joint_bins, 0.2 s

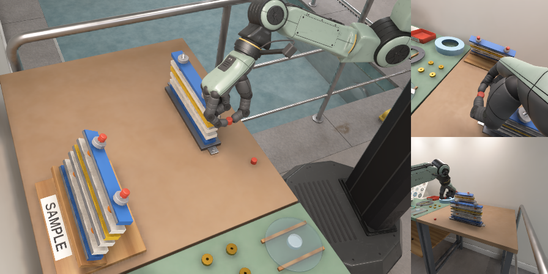R joints 3 10 100 29 -78 -9, 614 105 149, -9 36 -93, 97 26 1, 3, tips 23 39 128, 24 69 131, 8 54 78, -14 51 70. Torso joints 772. Base. Camera 852 691 812, -20 -63 -75, -97 20 9

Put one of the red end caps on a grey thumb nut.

146 138 127 136 113 119 1 129 129 128 128 127 128 128 128 127 128 128 128 128 128 128 128
